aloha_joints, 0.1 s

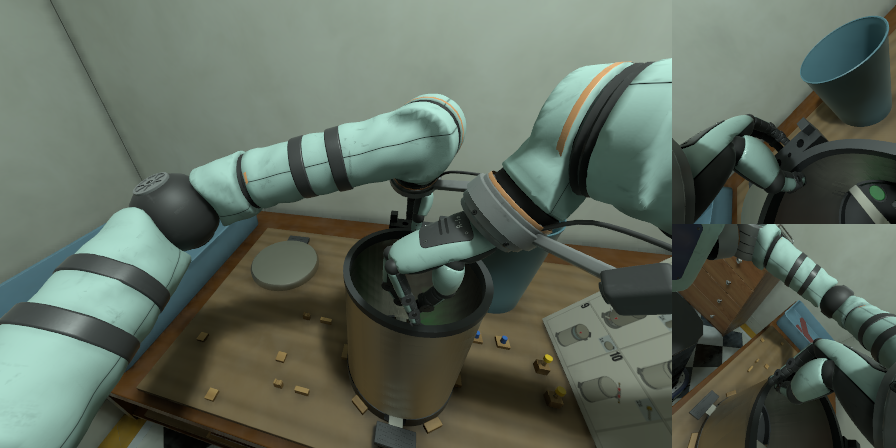R joints 95 47 -42 117 133 -94 33, 368 3 1104, 0 0 -100, 1 100 0, 0, tips 11 39 101, 20 37 104, 3 42 106. L joints 106 37 -62 90 102 -115 112, 568 2 1070, -1 0 -100, -100 -2 1, 39, tips 12 -14 104, 19 -66 106, 4 -67 106. Torso joints 195. Base. Camera 184 24 1333, 79 24 -56, 26 -96 -5
[1.842, 0.640, -1.089, 1.570, 1.782, -2.005, 1.951, 0.49, 0.012, -0.014, 0.104, 0.019, -0.066, 0.106, 0.004, -0.067, 0.106, 1.655, 0.827, -0.733, 2.039, 2.318, -1.636, 0.568, 0.00, 0.011, 0.039, 0.101, 0.020, 0.037, 0.104, 0.003, 0.042, 0.106, 0.195, 0.000, 0.000, 0.000]

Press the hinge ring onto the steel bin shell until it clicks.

[1.842, 0.640, -1.089, 1.569, 1.782, -2.005, 1.950, 0.52, 0.012, -0.012, 0.104, 0.018, -0.067, 0.106, 0.003, -0.067, 0.106, 1.655, 0.827, -0.733, 2.038, 2.318, -1.636, 0.567, 0.00, 0.008, 0.039, 0.101, 0.021, 0.039, 0.105, 0.003, 0.041, 0.105, 0.195, 0.000, 0.000, -0.001]
